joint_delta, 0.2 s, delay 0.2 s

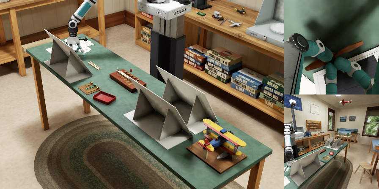R joints 34 78 61 4 38 -36, 609 -363 29, 8 0 -100, 100 -2 8, 8, tips 0 -12 133, 97 -32 141, 7 10 133, -8 10 133, -103 -33 137. Torso joints 868. Base. Camera 2239 1965 1395, -61 -59 -53, -70 72 0

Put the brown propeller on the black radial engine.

R460392648517439473492t500506495i494502504m497495496r504494495l509503505 B500500500
